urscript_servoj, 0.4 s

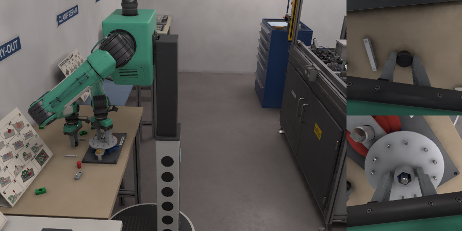R joints 40 11 -105 113 -144 91 50, 215 44 78, -1 -1 -100, -86 51 0, 45. L joints 52 15 -106 93 50 -71 -104, 387 -12 15, -1 0 -100, 26 97 0, 28. Torso joints 905. Base. Camera -230 1693 1009, 4 -90 -43, -100 -5 1
servoj([0.7045, 0.1947, -1.8380, 1.9787, -2.5111, 1.5843, 0.8707]) # right
rq_move(150) # right
servoj([0.9099, 0.2545, -1.8481, 1.6242, 0.8661, -1.2328, -1.8170]) # left
rq_move(189) # left
set_torso([0.905])
set_base([0.000, 0.000, 0.0000])

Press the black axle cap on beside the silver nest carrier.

servoj([0.7444, 0.2087, -1.8104, 2.0709, -2.4614, 1.6480, 0.8692]) # right
rq_move(254) # left
set_base([0.000, 0.000, 0.0002])
